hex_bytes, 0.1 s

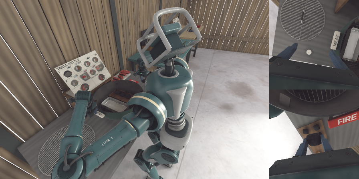R 48 633 949, 11 98 14, -78 0 63, 43. L -320 555 459, -26 95 16, 53 0 85, 110. Base. Camera 856, -4 61 79, 100 7 0

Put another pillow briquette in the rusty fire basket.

8D98297578017FE7D6B31800800800800800800000800800800
